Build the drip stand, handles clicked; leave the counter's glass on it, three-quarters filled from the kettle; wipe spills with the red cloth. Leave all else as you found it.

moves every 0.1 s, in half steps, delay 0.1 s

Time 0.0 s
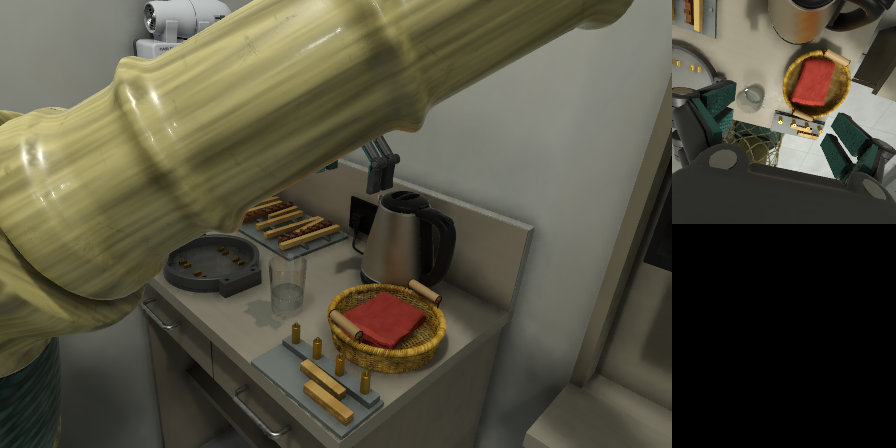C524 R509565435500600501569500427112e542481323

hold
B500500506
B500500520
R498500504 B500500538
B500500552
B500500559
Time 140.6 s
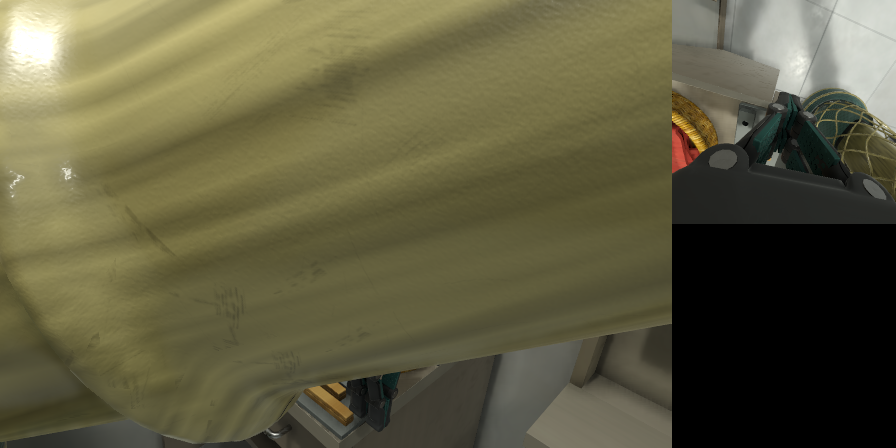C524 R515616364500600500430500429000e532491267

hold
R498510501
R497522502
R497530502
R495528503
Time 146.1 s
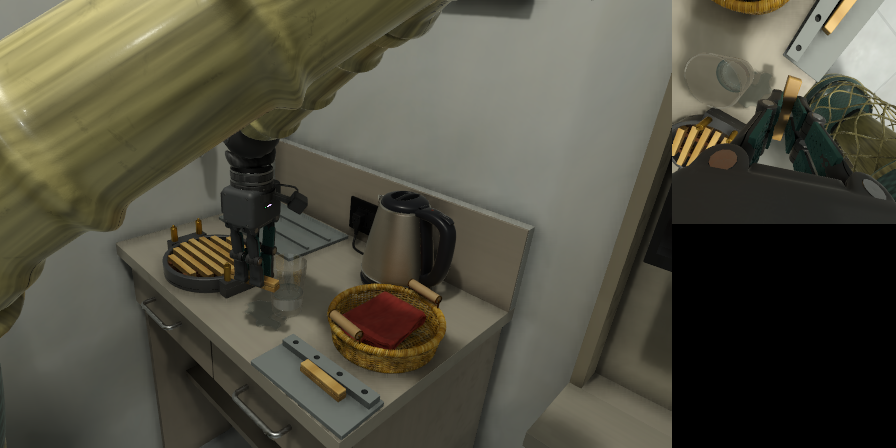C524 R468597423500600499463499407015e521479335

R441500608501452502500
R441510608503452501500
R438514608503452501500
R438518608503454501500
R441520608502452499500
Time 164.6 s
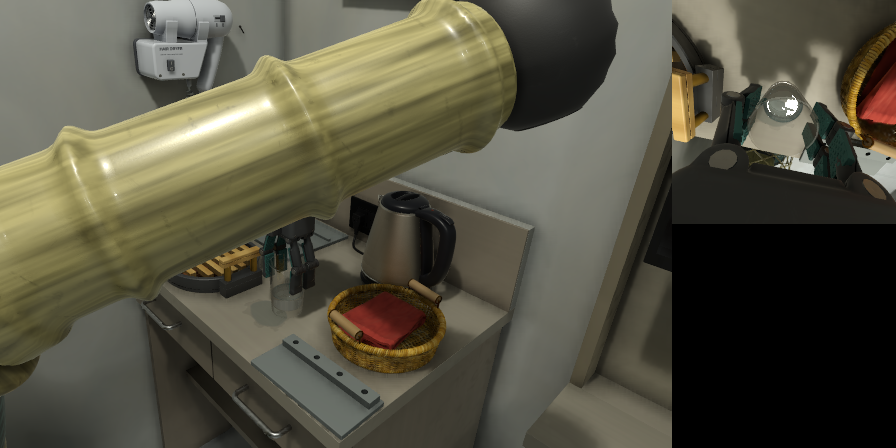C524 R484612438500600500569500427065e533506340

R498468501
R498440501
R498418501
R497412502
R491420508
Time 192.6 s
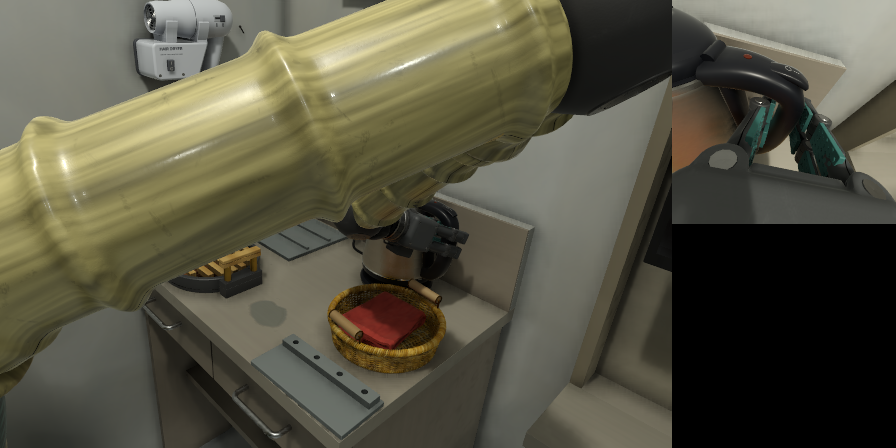C524 R556596446577541549554501416026e535501325

R497510499
R497508499
R497508499
R496508498
R496508498
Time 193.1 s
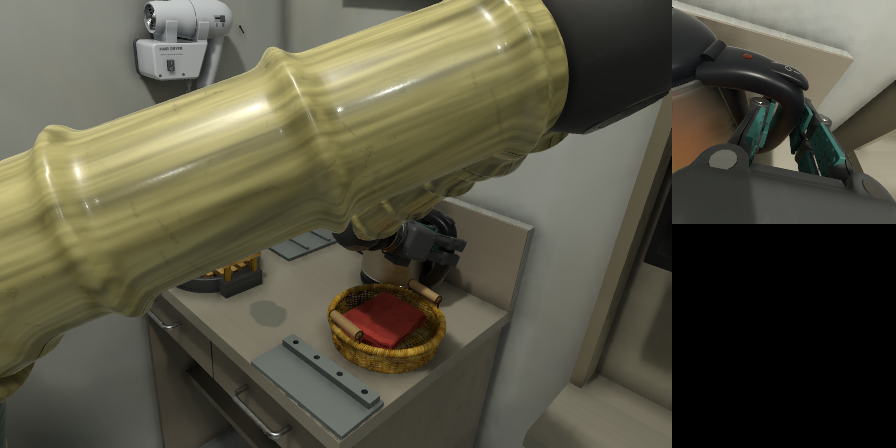C524 R556600446577540550554501416026e536503326

R497508499
hold
hold
R498496501505500504500
hold
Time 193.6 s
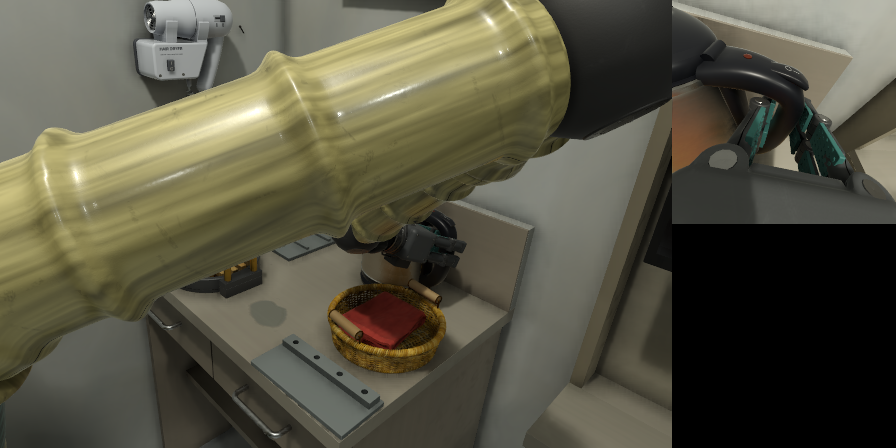C524 R556600446577539550554502416026e536503326

R498496501
hold
hold
R497496499
hold
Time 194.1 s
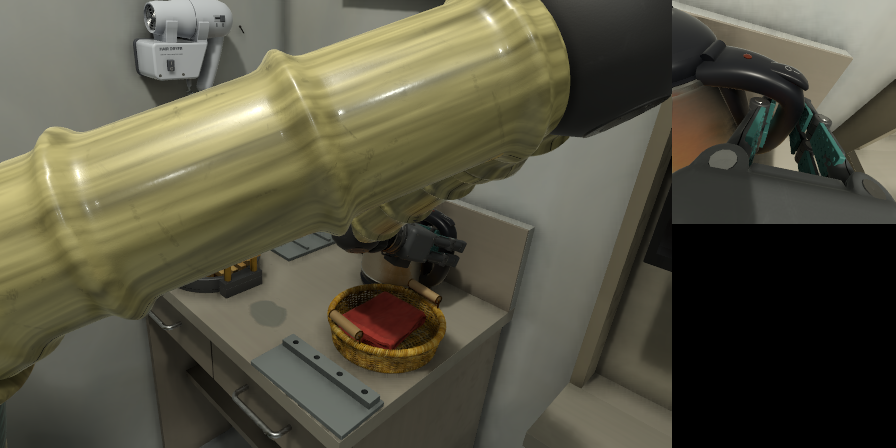C524 R556600446577539550554502416026e536503326

hold
hold
R500500500500500500513
R498504501498500501500
R500510500
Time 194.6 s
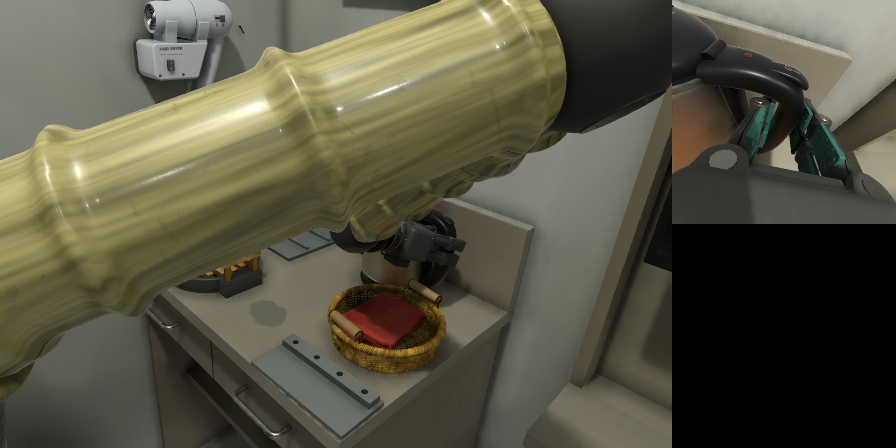C524 R555600447577539550554500416039e536503328

R501510497
hold
R498500501
R498500501
R492496496
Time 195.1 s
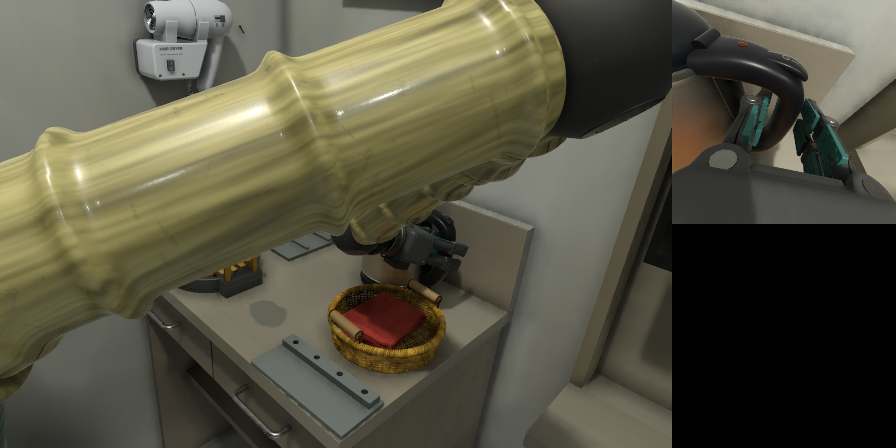C524 R555601446577540550554501416040e536504327

R482490488498500501500
R465480478
R451476471498500501530e495478482
R451478471498502504500e496480481
R458484470493502512500
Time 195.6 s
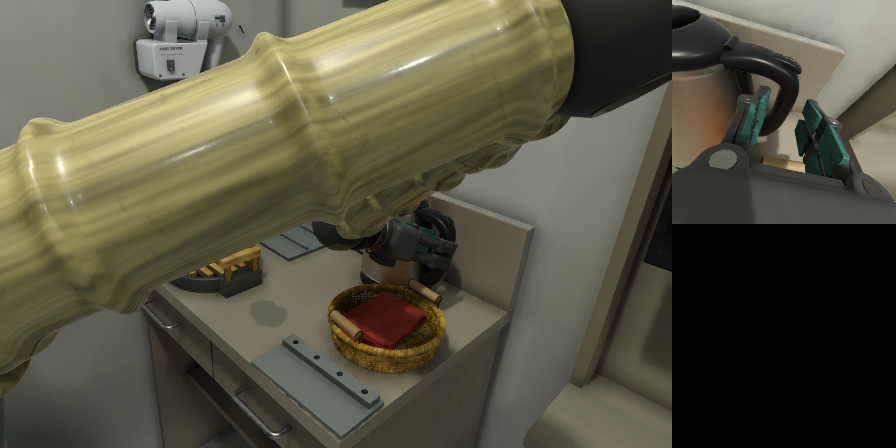C524 R546597440576542549554501416065e535499323

R464494472485502525500
R468504471479502536500
R471510471475502541500
R472512473473502545500e489470473
R472510473473502545500e494478473
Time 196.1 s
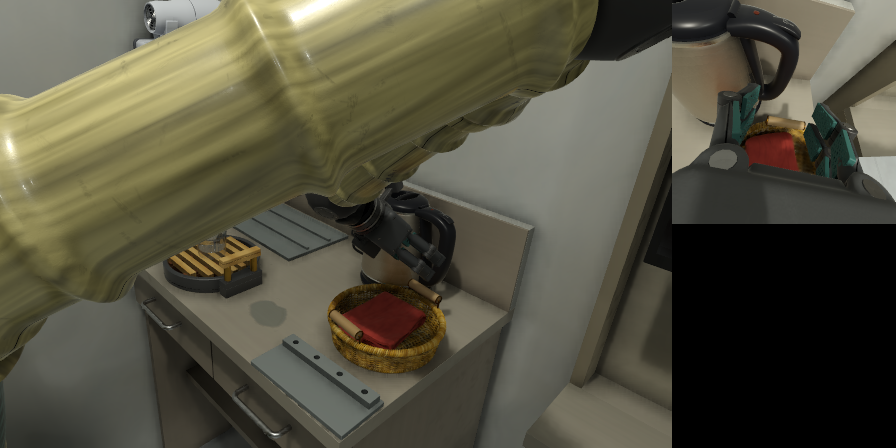C524 R537598432559572537552501414070e532489316

R471508471473504545500e497486478
R471508471474504547500e500496483
R470510474474502547500e507510486
R470510474474502547500
R472512473474502544500
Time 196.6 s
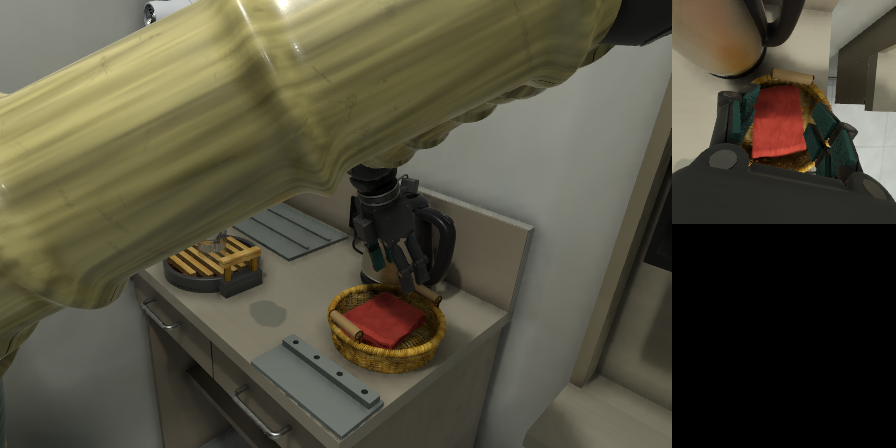C524 R529600424524596514549501413070e533490311

R474512476477502540500
R478514481481502532500
R488518489489500520500
R494520495494500509500
R499514498
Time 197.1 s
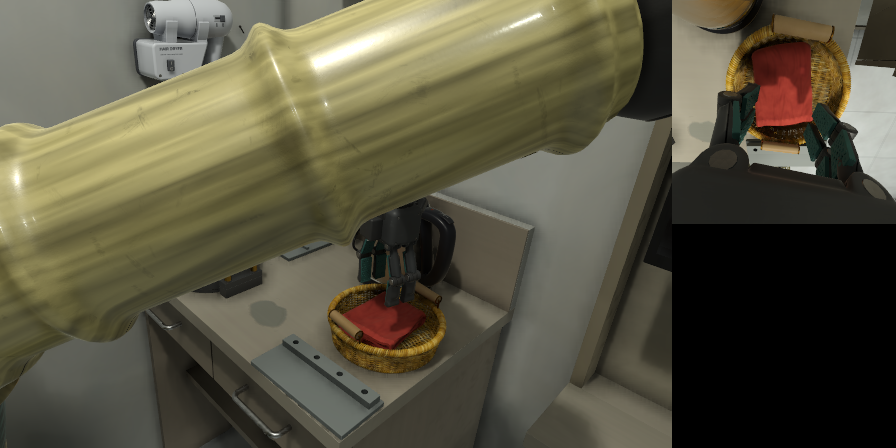C524 R525605420500600500548500412070e537498311

hold
hold
hold
hold
hold
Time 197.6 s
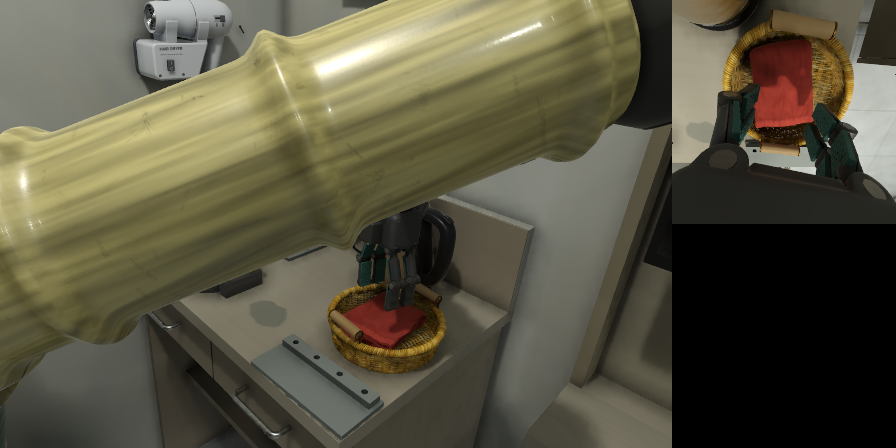C524 R525606420500600500548500412070e537498312

R499500503
hold
hold
hold
R500506500500494500500
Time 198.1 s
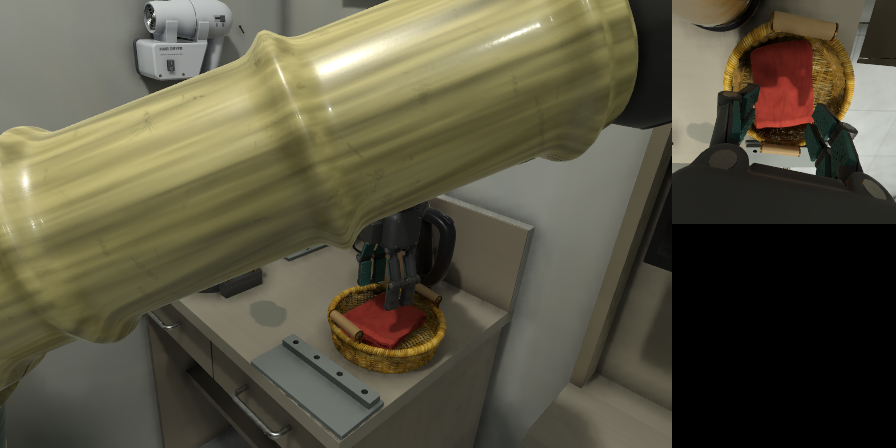C524 R525606420500600500548500412070e537498312

R499512503500488500500
R502522506500482500500
R503530508500476500500
R503536508500478500500
R501538504500486500500
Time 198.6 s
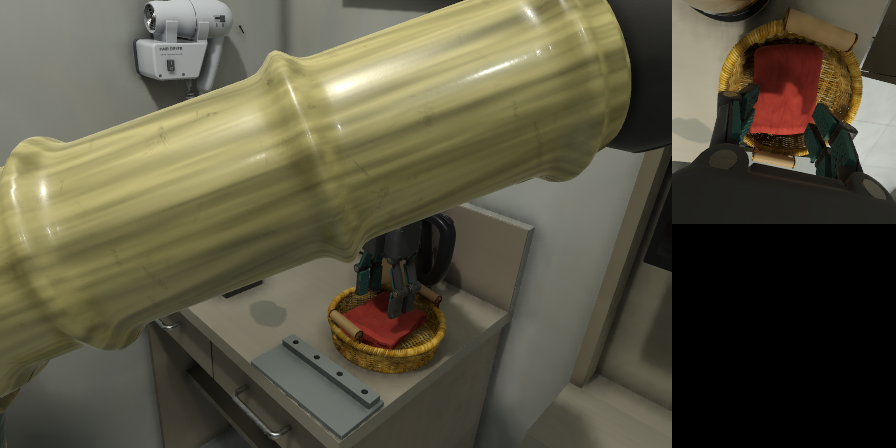C524 R526612421500600500562500422070e539503314

R499538503502494499500
R500538500
R499534498
R500526500
hold
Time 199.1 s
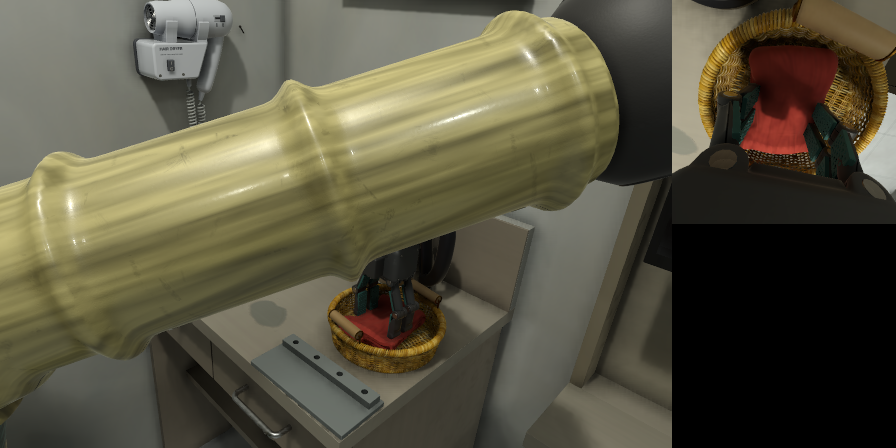C524 R526622422500600500564500423070e540508317

R499506498
hold
hold
hold
hold
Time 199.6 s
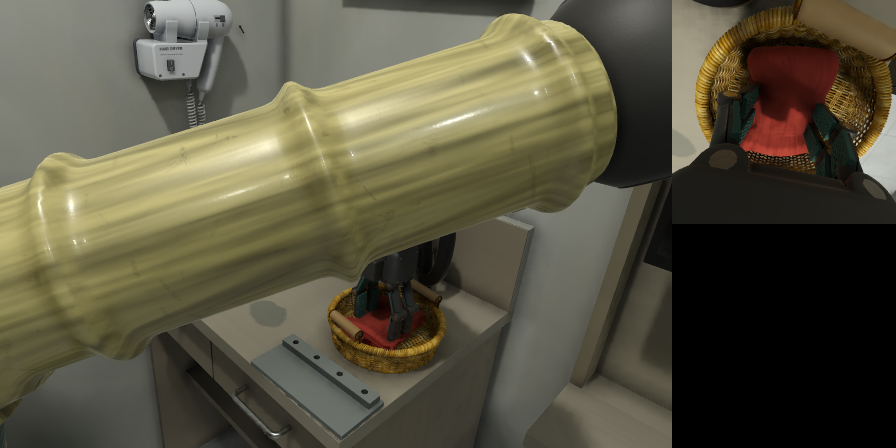C524 R526622422501600500564500423070e540508317

hold
hold
R498504501498500501490
R500504500498500501490
R500506500500500500490
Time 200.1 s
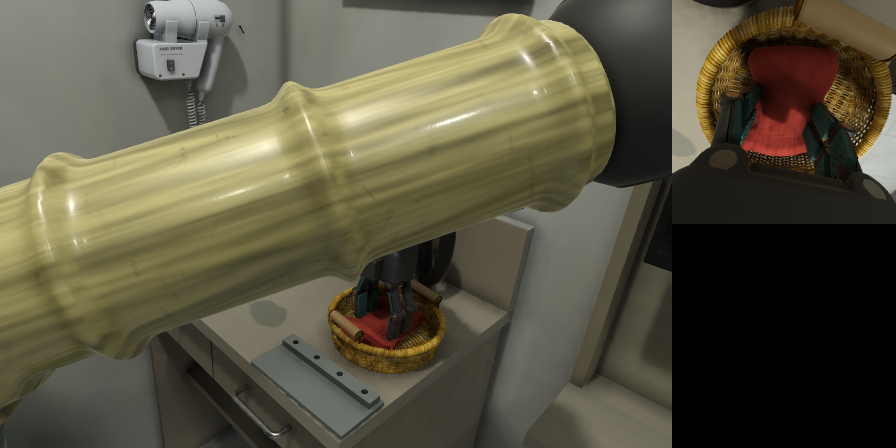C524 R526622422500600500564500424060e540508317

R499506498500500500494
hold
hold
R500506500499500503490
R500506500499500503490
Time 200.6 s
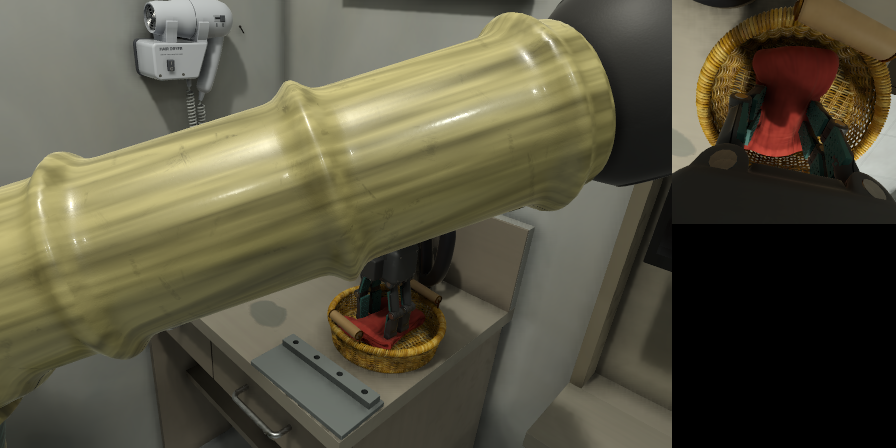C524 R526621422500600500565500424046e540508317

R499508498500500500495
hold
hold
hold
R500508500498500501490
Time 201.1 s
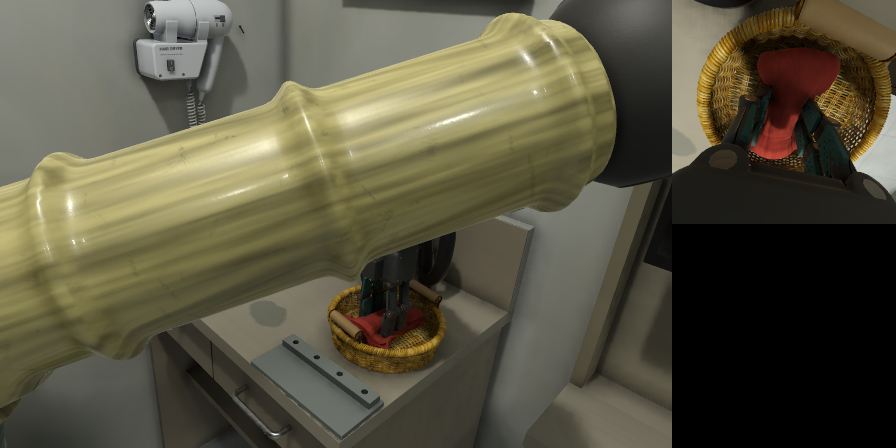C524 R526621422500600500565500424042e540508317

R500506500498500501490
R499508498500500500492
hold
hold
R500508500
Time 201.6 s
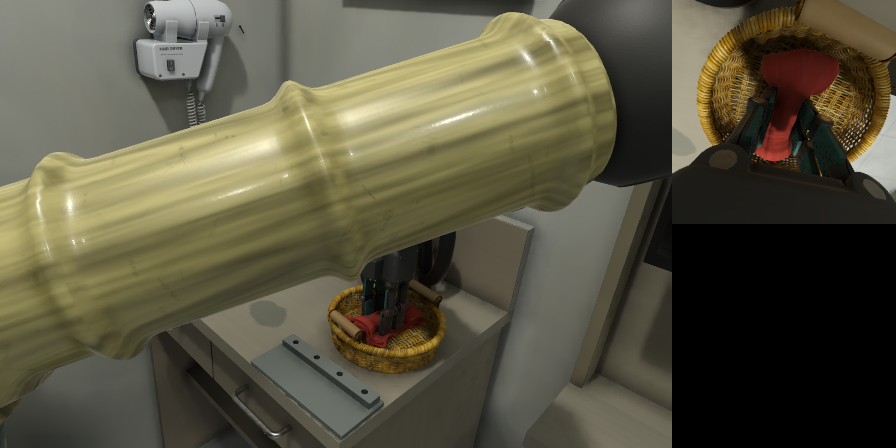C524 R526621422501600500565500424030e540508317

R500508500499502503490
R500508500499502503490
R499508498500500500490
R499508498500500500490
R499506498498502501490
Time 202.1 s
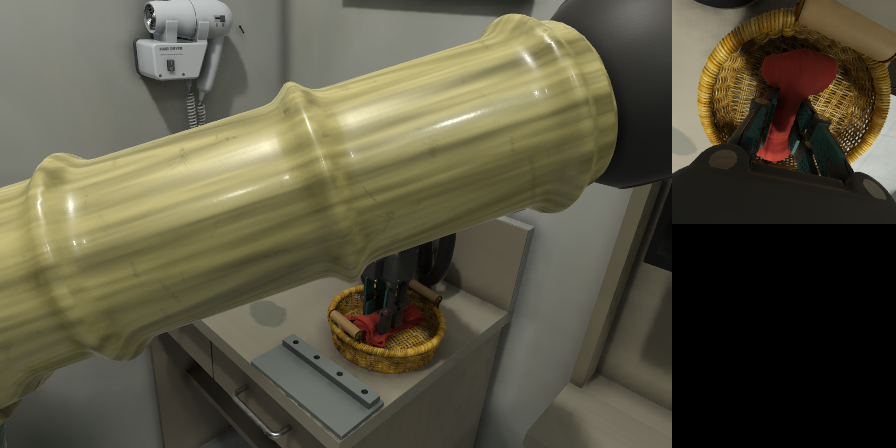C524 R526621422500600501565500424025e540508317

R499496498498502501490
R500482500500500500490
R500454500
R498430501
R493422500
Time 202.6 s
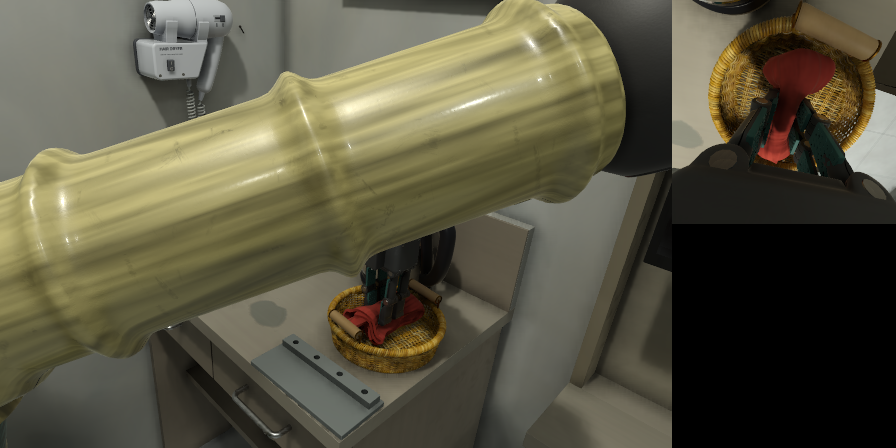C524 R526612422500600500565500424024e539503314

R484428501
R462450504498498501500
R437474507
R411492508500496500500
R395500509500494500500
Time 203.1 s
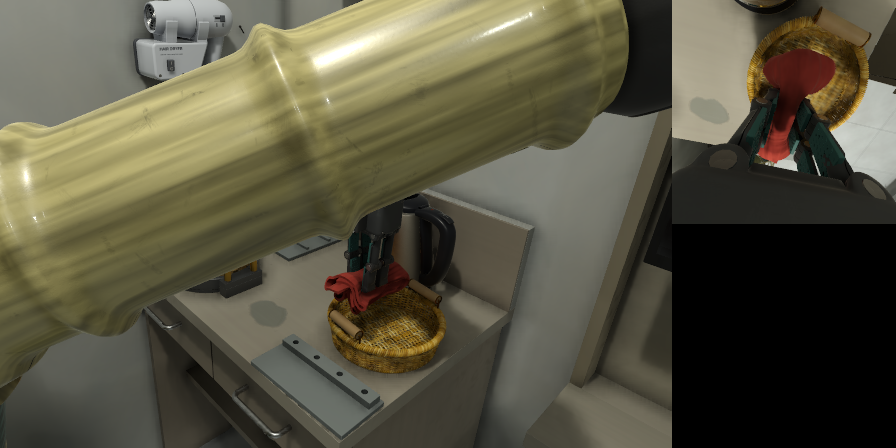C524 R512601423500600500567500425024e535496315

R395514509501494502500e483482546
R401526507
R415538507
R428544505500498500500
R449536503
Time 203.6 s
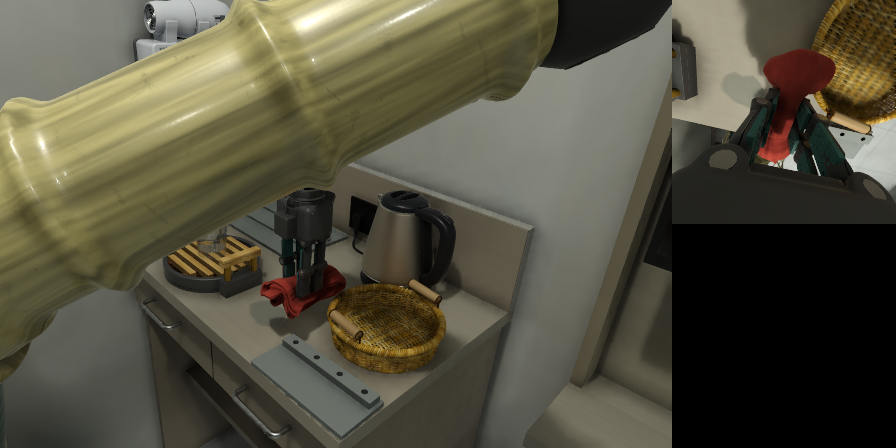C524 R487609424501600500569500427024e531493329

R468522503
R486510500
hold
hold
hold
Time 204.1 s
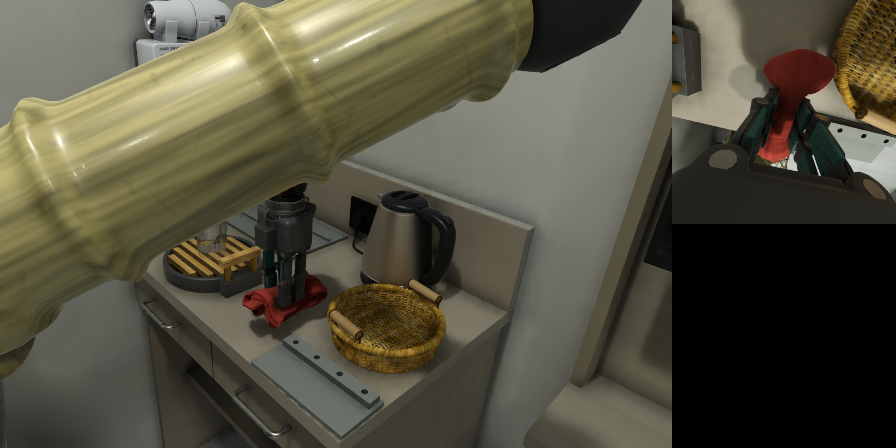C524 R483612425500600500569500427024e530494332

hold
R500512500
R500526500
R500542500
R498548501
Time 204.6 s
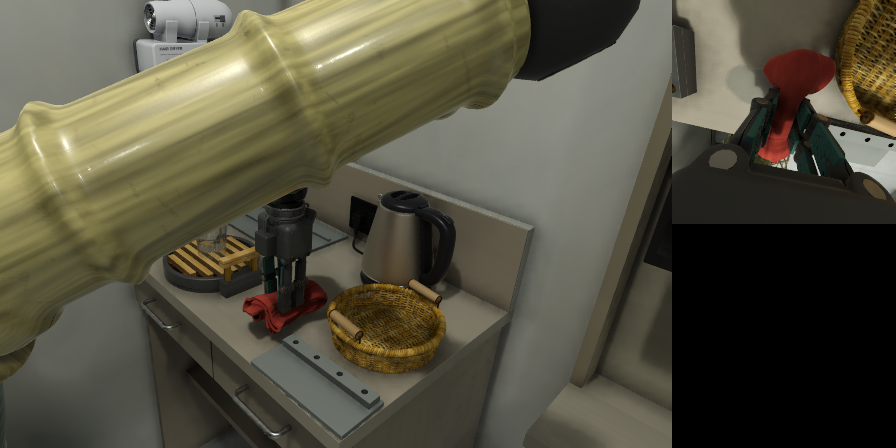C524 R483617425500600500569500427024e531497334

R493540505
R488528511
R479514522
R471506532
R465506538
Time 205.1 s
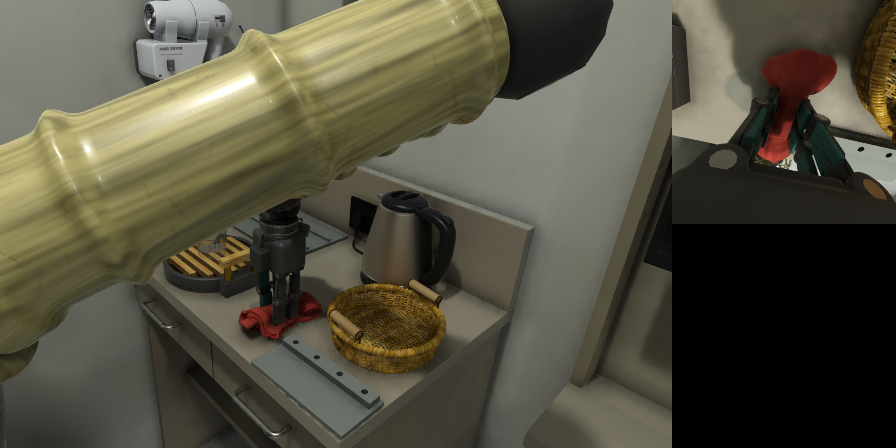C524 R479623429501600500569499427024e529500342

R463506538
R463506538
R463506538
R464506536
R466506535
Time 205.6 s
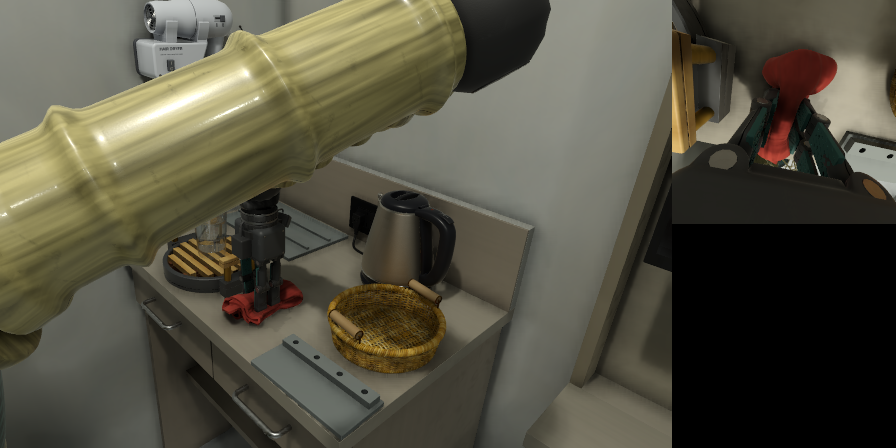C524 R470623438501600500569499427024e524501354

R473506528
R487506513
R507506493
R524506474
R533506463
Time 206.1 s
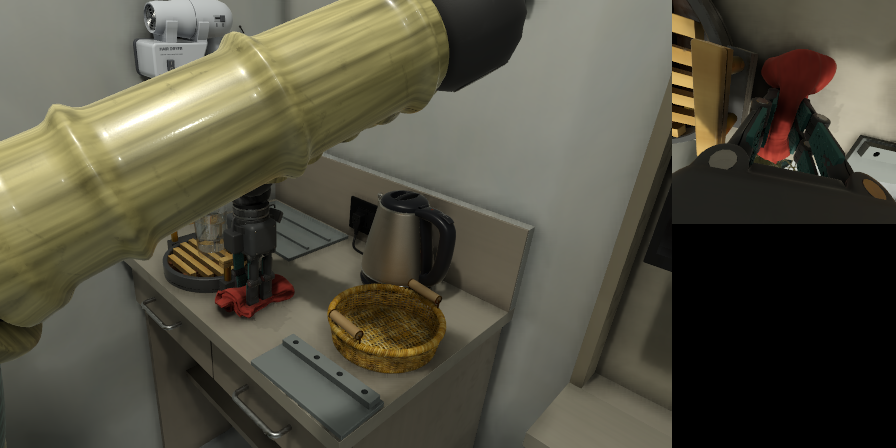C524 R469623440500600501569500428024e524502355

R536506461
R536506461
R536506461
R536506461
R536506464e513494462
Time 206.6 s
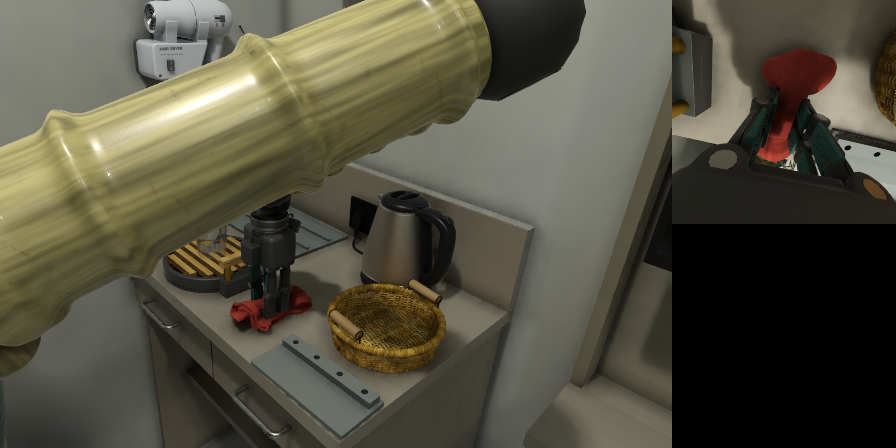C524 R478623430500600501569501428024e530501343

R531504467
R524504474
R514506485
hold
hold
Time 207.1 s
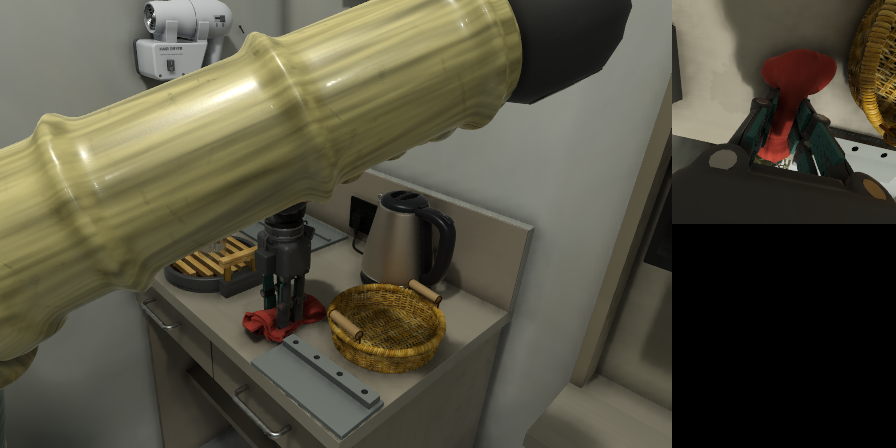C524 R483623425500600501569500428024e531500337

hold
hold
hold
R502504496
R502494496
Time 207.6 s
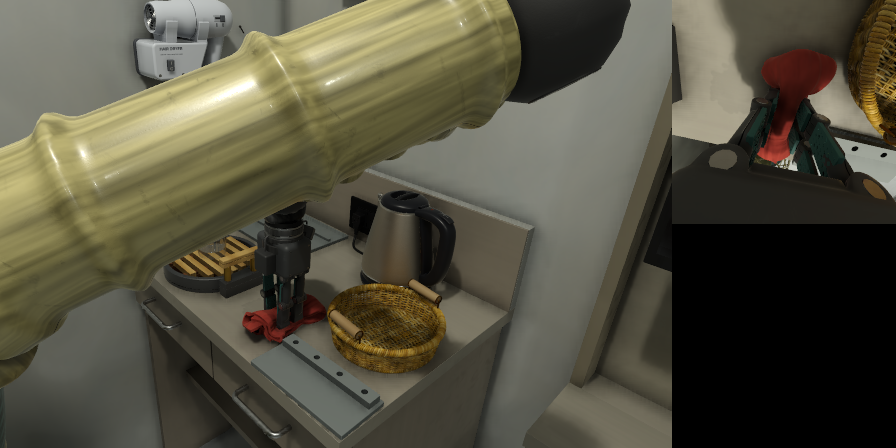C524 R483623425500600501569500428024e531500337

R502480499
R500454500
R500432500
R504422499
R512426499
